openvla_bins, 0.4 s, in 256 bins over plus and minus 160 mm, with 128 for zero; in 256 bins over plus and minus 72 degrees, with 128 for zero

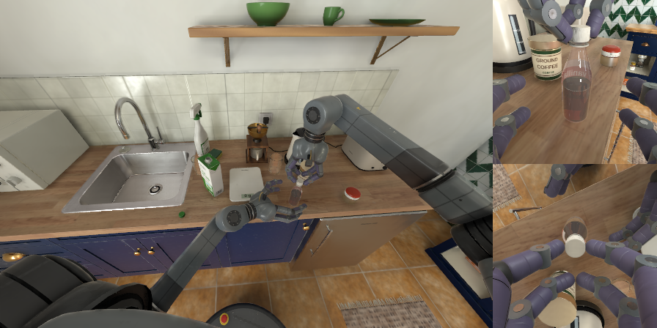R 214 49 644, 0 74 67, -95 -20 22, 24, tips 23 -21 175, 22 22 176, -22 10 174, -22 -10 174. L 171 135 670, 85 -16 51, 50 57 -65, 121, tips 22 71 176, 22 -69 176, -22 -67 176, -22 69 176. Camera 610, 0 -74 -67

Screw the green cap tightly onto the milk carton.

128 126 126 128 128 128 140 127 106 128 128 150 128 128 156 129 128 100 129 83 113 98 97 123 120 155 128 120 128 128 140 128 128 141 127 128 116 128
